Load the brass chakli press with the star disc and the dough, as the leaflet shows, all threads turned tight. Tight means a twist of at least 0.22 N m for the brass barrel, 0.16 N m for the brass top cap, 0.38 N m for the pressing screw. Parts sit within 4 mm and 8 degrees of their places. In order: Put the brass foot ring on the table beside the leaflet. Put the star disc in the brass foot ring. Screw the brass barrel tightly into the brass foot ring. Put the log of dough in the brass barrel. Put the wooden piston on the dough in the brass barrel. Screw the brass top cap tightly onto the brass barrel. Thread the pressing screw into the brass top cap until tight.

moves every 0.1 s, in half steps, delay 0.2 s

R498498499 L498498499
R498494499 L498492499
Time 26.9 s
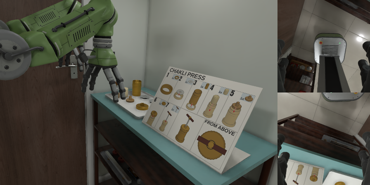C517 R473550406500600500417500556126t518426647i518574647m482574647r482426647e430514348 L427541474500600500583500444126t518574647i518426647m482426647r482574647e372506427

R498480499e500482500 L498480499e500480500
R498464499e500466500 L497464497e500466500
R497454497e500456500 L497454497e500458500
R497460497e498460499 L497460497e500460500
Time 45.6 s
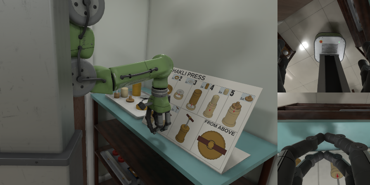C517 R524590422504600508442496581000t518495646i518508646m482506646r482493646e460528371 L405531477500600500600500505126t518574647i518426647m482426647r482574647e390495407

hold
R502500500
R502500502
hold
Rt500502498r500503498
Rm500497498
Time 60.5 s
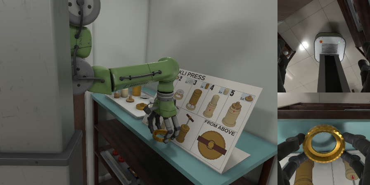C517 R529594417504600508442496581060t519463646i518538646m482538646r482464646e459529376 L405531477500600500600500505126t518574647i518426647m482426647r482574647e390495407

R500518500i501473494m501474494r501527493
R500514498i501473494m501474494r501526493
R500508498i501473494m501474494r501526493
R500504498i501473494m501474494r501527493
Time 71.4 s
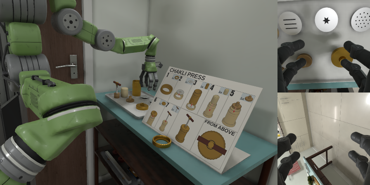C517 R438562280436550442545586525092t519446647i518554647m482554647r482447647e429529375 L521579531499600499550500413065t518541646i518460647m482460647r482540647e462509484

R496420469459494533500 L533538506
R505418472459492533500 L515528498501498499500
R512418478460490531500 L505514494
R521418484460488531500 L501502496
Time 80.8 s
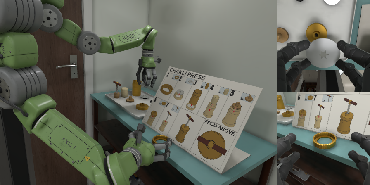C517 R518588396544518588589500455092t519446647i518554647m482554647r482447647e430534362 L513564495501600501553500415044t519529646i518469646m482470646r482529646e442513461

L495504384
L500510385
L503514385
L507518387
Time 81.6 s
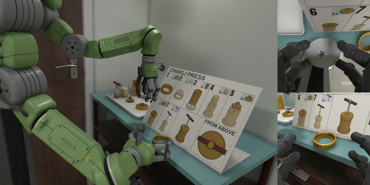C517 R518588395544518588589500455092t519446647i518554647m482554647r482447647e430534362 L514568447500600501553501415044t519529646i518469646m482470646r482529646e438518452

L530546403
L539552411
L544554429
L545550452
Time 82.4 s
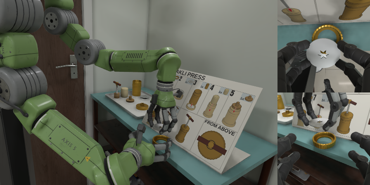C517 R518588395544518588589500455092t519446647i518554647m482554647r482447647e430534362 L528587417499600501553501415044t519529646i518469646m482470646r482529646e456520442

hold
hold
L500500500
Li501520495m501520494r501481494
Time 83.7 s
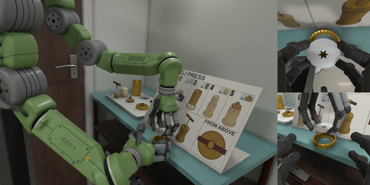C517 R518588395544518588589500455092t519446647i518554647m482554647r482447647e430534362 L529589417500600500553500415044t519529646i518469646m482470646r482529646e456521443

L499512499i501520495m501520495r501481495
L499526499i501520495m501520495r501481495
L499528499i501520495m501520495r501481495
L497524500i501520495m501520494r501481494
L500512500i502520495m502520494r502481494
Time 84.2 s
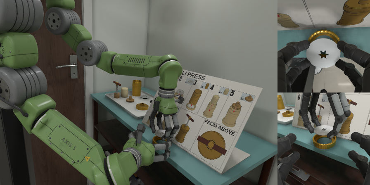C517 R518588395544518588589500455092t519446647i518554647m482554647r482447647e430534362 L529593417500600500553500415044t519529646i518469646m482470646r482529646e456522442

Li502520495m502520495r502481495
Li502520495m502520495r502481495
L496500502i502520495m502520495r502481495
Lt499490497i501515496m501515496r501485496
Lt500496499i500505499m500505499r500495499
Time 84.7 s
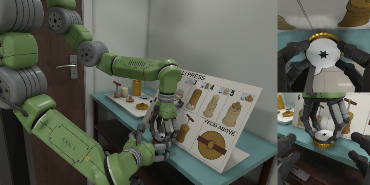C517 R518588395544518588589500455092t519446647i518554647m482554647r482447647e430534362 L529595417500600500553500415044t519529646i518469646m482470646r482529646e457522442

Lt500501500i500499500m500499500r500501500
Lt500501500i500499500m500499500r500501500
Lt500502500i500499500m500498500r500501500
Lt500502500i500498500m500498500r500502500
Lt500505500i500494500m500494500r500507500
Lt500508500i500490500m500491500r500511500
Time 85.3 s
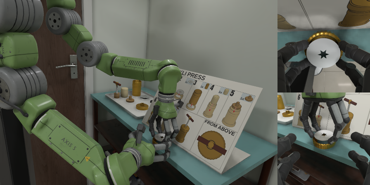C517 R518588395544518588589500455092t519446647i518554647m482554647r482447647e430534362 L529595417500600500553500415049t519532646i518467646m482467646r482531646e457522442

Li500493500r500512500
Li500497500m500497500r500508500
L500496500i500501500r500501500
L500480500i500501500r500498500
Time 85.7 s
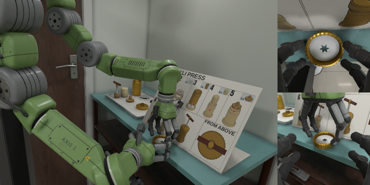C517 R518588395544518588589500455092t519446647i518554647m482554647r482447647e430534362 L529596417500600500553500415065t519540646i518459646m482459646r482542646e456522442

R497500503 L496462502500496500500
R502506513500502500500 L488440510500488500500
R508512527500504500500 L478424521500480500500r500499500
R511518538500506500500 L471418544500470500500
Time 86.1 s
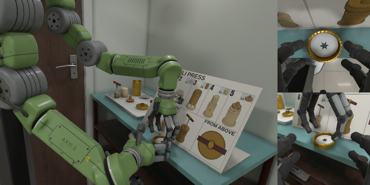C517 R518589396545517588589500455092t519446647i518554647m482554647r482447647e430534362 L528588418500600500556500417064t519540646i518460646m482460646r482541646e455521443

R514520543500508500500 L467422565501462501500
R517520546500508500500 L468432582501458501500
R522516547499508499500 L468440590500458503500
R523512546499508499500 L470448597500458503500
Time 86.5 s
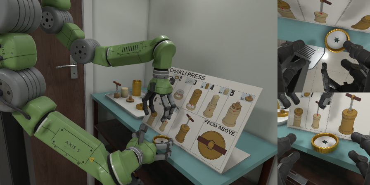C517 R522593405549517586587501451092t519446647i518554647m482554647r482447647e431535359 L522572430501600500575499434064t519540646i518460646m482460646r482540646e447520448

R523508540500508500500 L470454600501458501500
R517504532500506500500 L470460603501456501500
R512502525500504500500 L470464606501458501500
R509500519 L473468609501458501500
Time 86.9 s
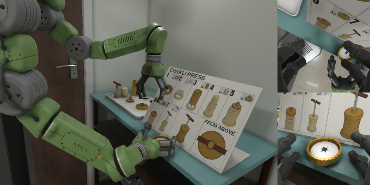C517 R527595413553517583584500446092t519446647i518554647m482554647r482447647e434535356 L516562450501600499592499460064t519540646i518460646m482460646r482540647e441518453

R508500515500502500500 L474472607503458503500
R506500508 L476474609503458503500
L475476610501458501500
L476480611501458501500
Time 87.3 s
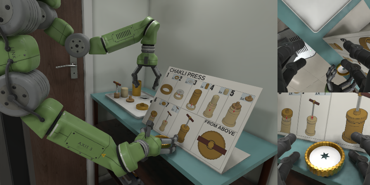C517 R529596417554517582584500445092t519446647i518554647m482554647r482447647e436535356 L511556473500600500599500489064t519540646i518460646m482460646r482540647e439515457

L477482610501458501500
R497498500 L477484610501458501500e514482529
Re497498500 L477486610503458500500e517482535
L479490611503458500500
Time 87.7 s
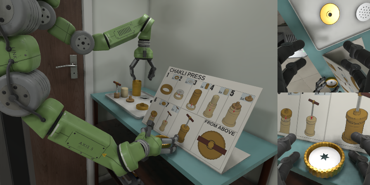C517 R529596417554517582584500445092t519446647i518554647m482554647r482447647e436535356 L507552496500600499598500520064t519540646i518460646m482460646r482540647e441512463

L479494611501458501500
L482496611501458501500
L482500611503458500500
L483504610503458500500
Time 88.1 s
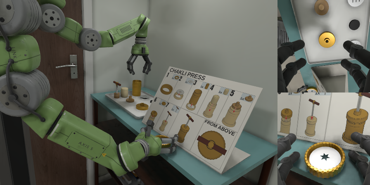C517 R529596417554517582583500445092t519446647i518554647m482554647r482447647e436535356 L503551520499600499587501548064t519540646i518460646m482460646r482540647e446509473

R499498499 L486510610503458500500
L487516611503458500500
L489524607503460500500
L494536601501460499500
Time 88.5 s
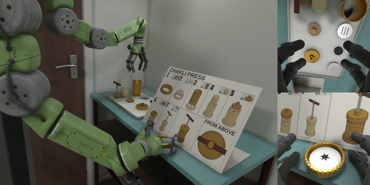C517 R529595417554517582584500445092t519446647i518554647m482554647r482447647e436535356 L500553543499600499569501573064t519540646i518460646m482460646r482540647e451508487

L501548591501460499500
L507556566503466500500
L511558541504476498500
L509550517504486498500
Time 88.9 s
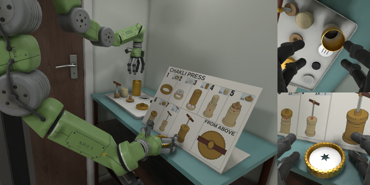C517 R529595417554518582584500445092t519446647i518554647m482554647r482447647e436535356 L499563562499600498546502589064t519540646i518460646m482460646r482540647e456506500

L504536504504492498500
L501518496
L501504496
hold
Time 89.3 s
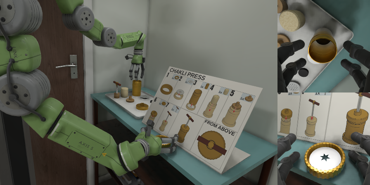C517 R529595417554517582583500445092t519446647i518554647m482554647r482447647e436535356 L501571565499600500539500592064t519540646i518460646m482460646r482540647e457507502

L499498499500500500500
L499498499
hold
hold
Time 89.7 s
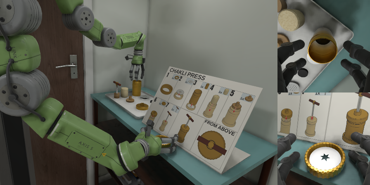C517 R529596417554517582583500445092t519446647i518554647m482554647r482447647e436535356 L501572565500600500539500592064t519540646i518460646m482460646r482540647e457507502

R498498496 L500496494
R500498494
L500498494
L498498496
hold
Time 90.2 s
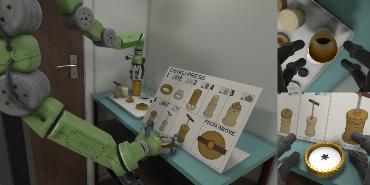C517 R529595416554517582583500445092t519446647i518554647m482554647r482447647e436535356 L501571565500600500539500592064t519540646i518460646m482460646r482540647e457508501

hold
L500510497
L501522496
L500526494
